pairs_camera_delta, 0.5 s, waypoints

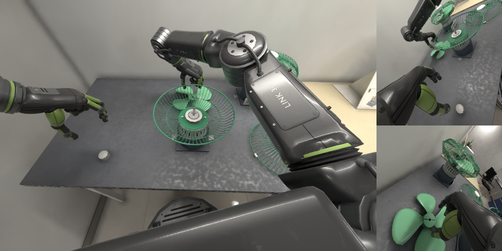R 20 -181 625, 0 60 80, 100 -3 2, 37, tips 15 11 124, 15 82 126, 6 44 75, -10 41 67, -22 39 60. L -274 0 373, 0 60 80, -64 62 -46, 67, tips 15 -6 124, 24 -87 125, 6 -88 125, -10 -40 66, -21 -39 60. Base. Camera 479, 0 -60 -80

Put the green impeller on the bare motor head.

R: position x=+1 y=+0 z=+0 grip=+1 thumb thumb_x=+0 thumb_y=+0 thumb_z=+1 index index_x=+0 index_y=+0 index_z=+0 middle middle_x=+0 middle_y=+0 middle_z=+0 ring ring_x=+0 ring_y=+0 ring_z=+0 little little_x=+0 little_y=+0 little_z=+0 | L: position x=-38 y=+13 z=+2 rotation rx=+0.0 ry=+1.4 rz=+2.3 grip=+1 thumb thumb_x=+0 thumb_y=+0 thumb_z=+0 index index_x=+0 index_y=+0 index_z=+0 middle middle_x=+0 middle_y=-1 middle_z=+0 ring ring_x=+0 ring_y=+0 ring_z=-1 little little_x=+0 little_y=+0 little_z=+0 | base forward=+0 left=+0 turn_left=+0.0
